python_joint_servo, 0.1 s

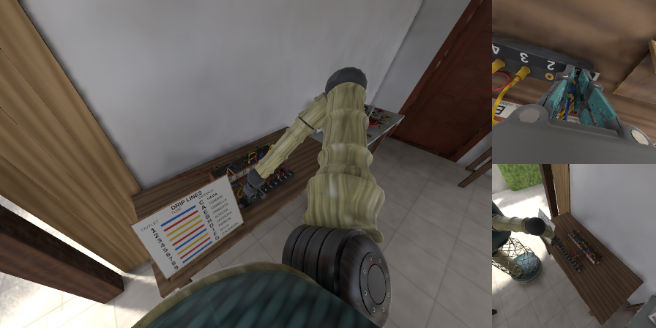R joints 133 62 -4 125 -134 -32 86, 513 -492 68, 26 -5 -97, 13 99 -1, 12. Torso joints 802. Base. Head -45 42. Camera 109 -61 858, 52 -53 -67, -71 -70 0
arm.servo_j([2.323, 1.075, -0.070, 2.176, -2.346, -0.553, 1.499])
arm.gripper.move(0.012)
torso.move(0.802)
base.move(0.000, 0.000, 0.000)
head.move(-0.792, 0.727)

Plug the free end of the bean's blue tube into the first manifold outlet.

arm.servo_j([2.303, 1.064, -0.061, 2.167, -2.332, -0.545, 1.495])
arm.gripper.move(0.000)
head.move(-0.790, 0.727)
